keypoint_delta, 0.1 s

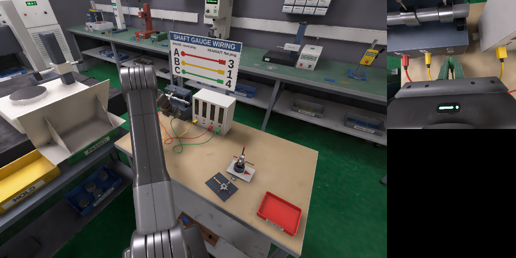R -105 627 884, 32 82 48, 83 0 -55, 12. Base. Camera 681, 0 64 77, 100 0 0

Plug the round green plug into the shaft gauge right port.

R503499505510500493490500507 B500500500
